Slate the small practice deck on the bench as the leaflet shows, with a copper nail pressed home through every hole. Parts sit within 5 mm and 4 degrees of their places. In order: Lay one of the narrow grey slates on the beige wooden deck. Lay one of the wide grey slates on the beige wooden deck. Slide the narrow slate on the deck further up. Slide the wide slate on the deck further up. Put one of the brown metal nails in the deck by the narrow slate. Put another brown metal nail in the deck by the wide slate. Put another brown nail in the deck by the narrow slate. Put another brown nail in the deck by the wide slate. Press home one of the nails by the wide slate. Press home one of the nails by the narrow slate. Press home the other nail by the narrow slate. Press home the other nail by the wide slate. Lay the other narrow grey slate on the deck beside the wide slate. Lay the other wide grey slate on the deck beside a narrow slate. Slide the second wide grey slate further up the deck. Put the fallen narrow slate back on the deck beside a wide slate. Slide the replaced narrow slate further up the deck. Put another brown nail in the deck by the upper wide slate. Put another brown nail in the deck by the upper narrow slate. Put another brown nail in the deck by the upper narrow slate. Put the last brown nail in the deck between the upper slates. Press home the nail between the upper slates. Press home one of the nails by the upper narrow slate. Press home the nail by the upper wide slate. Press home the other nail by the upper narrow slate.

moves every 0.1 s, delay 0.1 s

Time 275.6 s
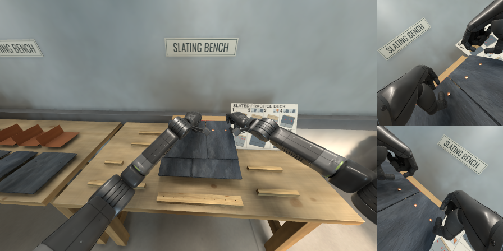C533 R554592394484583554477444579011t517529606i518565608m507544574r490540566l479539559e611571283 L513592396521582552468557424010t517471606i517435607m506457574r490460566l479461560e442596302 E503528

hold
hold
R498499498
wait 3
Lt504499501i500497502m500500501
Lt524487503i498479509m500500514r500501505l500501501
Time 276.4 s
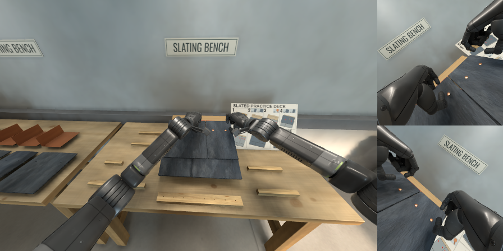C533 R554592394484583554476444579011t517529606i518565608m507544574r490540566l479539559e611571283 L513592396521582552468557424010t517471606i517435607m506457574r490460566l479461560e442596302 E503528

Lt542469495i502450507m498471546r498491535l499500516
Lt543452482i507436493m498418544r494448554l492480539
Lt523445470i509446481m499398515r492404530l482437537
Lt498452468i508471482m501423486r493411501l480423512
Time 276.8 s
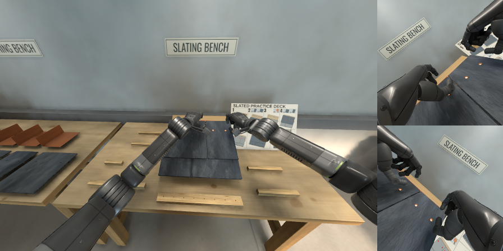C533 R554592394484583554476444579011t517529606i518565608m507544574r490540566l479539559e611571283 L513592396521582552468557424021t559444604i519387616m504429621r488451603l479460579e442596302 E503528

Lt491471479m501468482r499445478l485441488
Lt495490491i501501501m500494494r501485489l495475485
Lt498507506i494523519m499520512r501503502l498495495
Lt493523514i491555530m499567515r502547519l503520512
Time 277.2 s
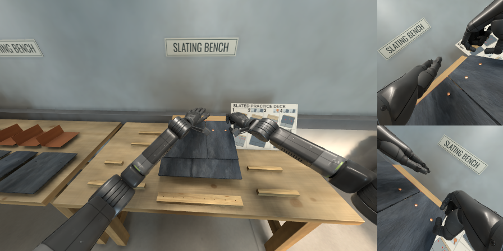C533 R554592394484583554476444579011t517529606i518565608m507544574r490540566l479539559e611571283 L513592396521582552468557424027t561398573i526358599m504353608r482359602l458383590e442596302 E503528

Lt481536514i492580522m501596483r506588498l513561509
Lt469543503i497571507m503577457r507587461l519574483
Lt470536494i500542497m502536456r504551451l515555461
Lt480523495i501517496m501507479r502514468l510520465
